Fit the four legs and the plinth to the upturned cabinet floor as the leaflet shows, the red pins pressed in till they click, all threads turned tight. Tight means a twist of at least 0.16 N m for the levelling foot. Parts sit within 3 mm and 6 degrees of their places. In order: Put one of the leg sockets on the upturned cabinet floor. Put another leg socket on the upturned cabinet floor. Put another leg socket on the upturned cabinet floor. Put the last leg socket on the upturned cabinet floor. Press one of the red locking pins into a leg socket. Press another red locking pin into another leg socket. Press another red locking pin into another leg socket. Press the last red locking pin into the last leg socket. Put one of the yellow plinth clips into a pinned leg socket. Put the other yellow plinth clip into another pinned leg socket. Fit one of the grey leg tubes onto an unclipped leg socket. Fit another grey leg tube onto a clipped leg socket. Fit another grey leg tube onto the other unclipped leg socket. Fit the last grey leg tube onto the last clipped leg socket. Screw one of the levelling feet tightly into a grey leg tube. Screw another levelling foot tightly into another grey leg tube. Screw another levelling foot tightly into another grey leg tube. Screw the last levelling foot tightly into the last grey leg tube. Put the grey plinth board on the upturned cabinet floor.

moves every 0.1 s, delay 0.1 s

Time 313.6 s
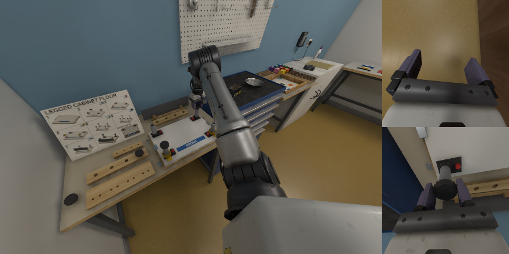C543 R512630438499600500406499467046e509538370 L514777138527584454404518477094e494661186 E415544

hold
R500500501500502500500
hold
hold
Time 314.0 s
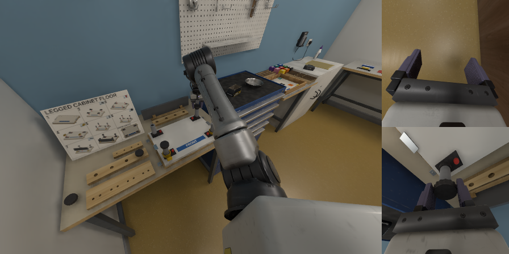C544 R512630438500600500401500488046e508539370 L514777138527584454404518477094e494661186 E415544

R500500500500500500510
hold
hold
hold
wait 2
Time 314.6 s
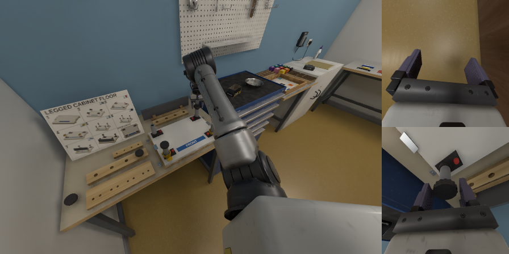C544 R512630438500600500401500488056e508539370 L514777138527584454404518477094e494661186 E415544

R500500500500496500500
R500500500500475500500
R500501500500453500500
R500500500501442500500
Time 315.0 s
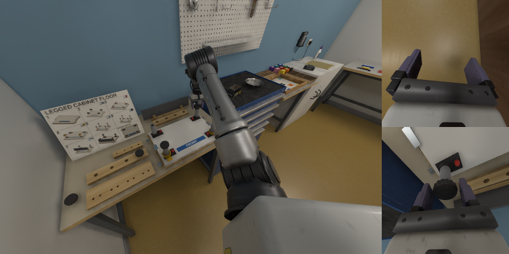C544 R512631438500600500411500455056e512538371 L514777138527584454404518477094e494661186 E415544

R500500500501440500500
R500500500500440500500
R500500501500440500500
R500500500500440500500
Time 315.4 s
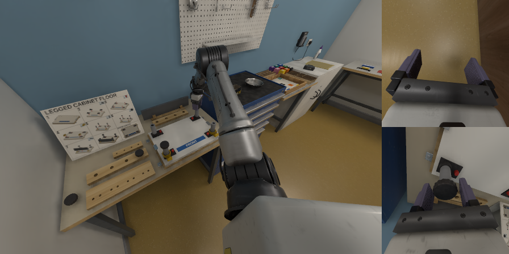C544 R512630438499600500468500405056e519537372 L514777138527584454404518477094e494661186 E415544

R500500500500440500500
R500500500500440500500
R500500500501440500500
R500500500501440500500
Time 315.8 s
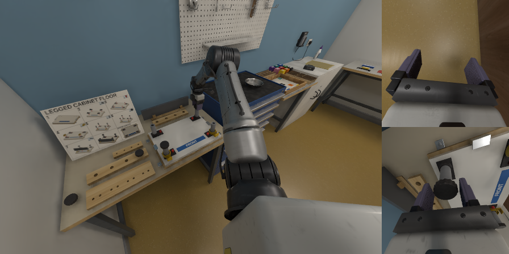C544 R512630438499600500553500415056e528537373 L514777138527584454404518477094e494661186 E415544

R500501500500440500500
R500500500500440500500
R500500500500440500500
R501500500501440500500
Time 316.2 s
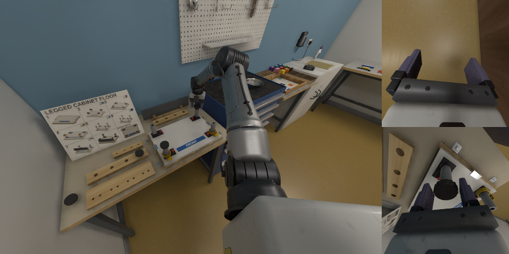C544 R512630438499600500600501499056e538540375 L514777138527584454404518477094e494661186 E415544

R500501500501441500500
R500500500500441500500
R500500500500440500500
R500500500500440500500
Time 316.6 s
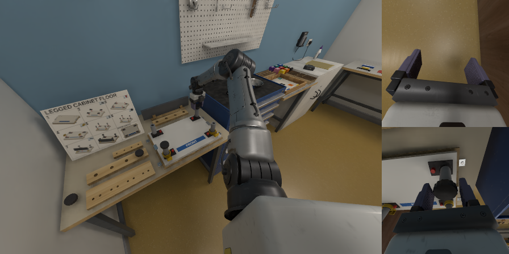C544 R512630438499600500564500576056e545543376 L514777138527584454404518477094e494661186 E415544

R500500499500440500500
R500500500501440500500
R500500500501440500500
R500500500500440500500
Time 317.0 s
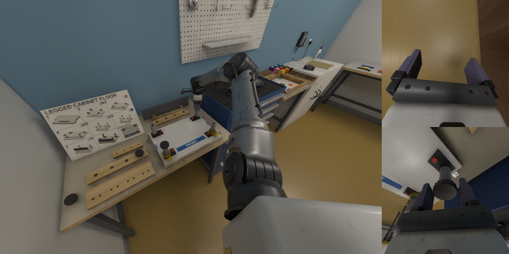C544 R512631438499600501493499600056e548546376 L514777138527584454404518477094e494661186 E415544

R500500500500440499500
R500500500500439499500
R500500500500443500500
R500500500500465500500
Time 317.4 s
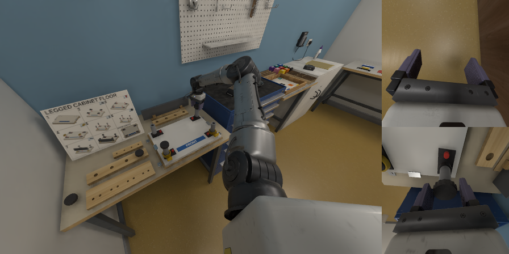C544 R512630438500600500418500557056e552549376 L514777138527584454404518477094e494661186 E415544

R500500500500487500500
hold
hold
R500500500500500500486
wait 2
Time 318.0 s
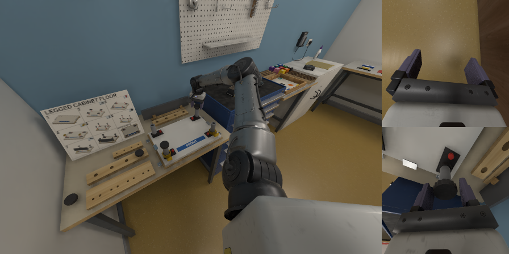C544 R512630438500600500408500539056e553550376 L514777138527584454404518477094e494661186 E415544

hold
hold
R500500500500500500493
R500500500500505500500
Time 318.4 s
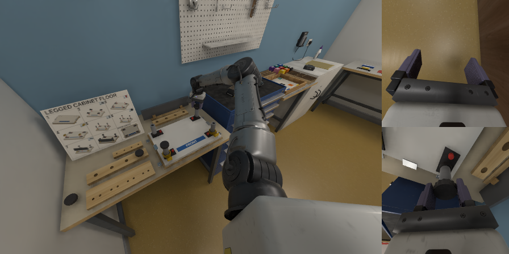C544 R512630438500600500408500539046e553550376 L514777138527584454404518477094e494661186 E415544

R500500500500525500500
R500501500500547500500
R500501500500558500500
R500501500500560500500
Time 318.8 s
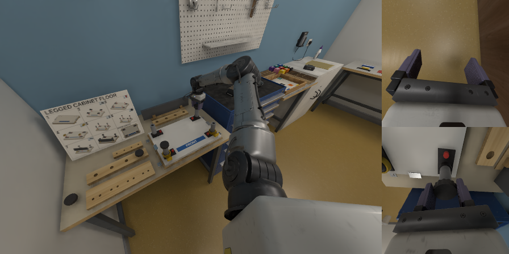C544 R512631438500600500435500576046e552549376 L514777138527584454404518477094e494661186 E415544

R500501500500560500500
R500501500500560500500
R500501500500560500500
R500501500500560500500
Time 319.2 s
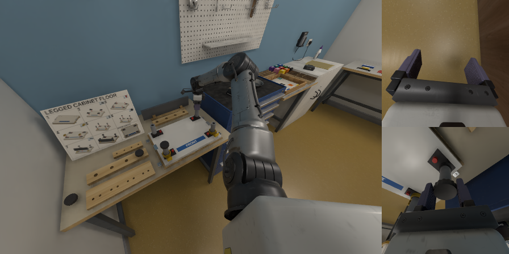C544 R512631438500600500517500599046e548546376 L514777138527584454404518477094e494661186 E415544

R500501500500560500500
R499501500500560500500
R500501500500561500500
R500501500500561500500e482491498
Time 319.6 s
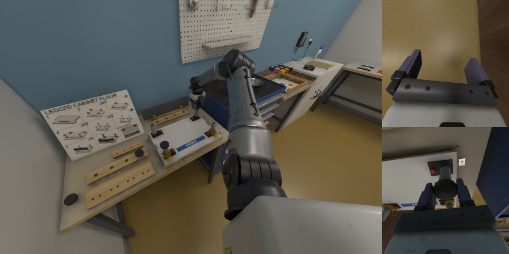C544 R512631438500600500587500549046e543543375 L515777138527584454404519477094e494661186 E415544

R500501500500560500500
R499501500501560500500
R500501500501560500500
R500501500500560500500
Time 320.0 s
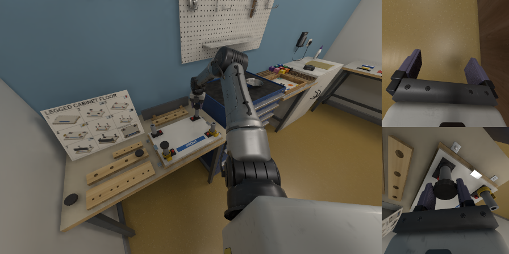C543 R512631438500600500593500463046e535539375 L514777138527584454404518477094e494661185 E415544

R500501501500560500500
R500501500500560500500
R500501500501560500500
R500501500500561500500
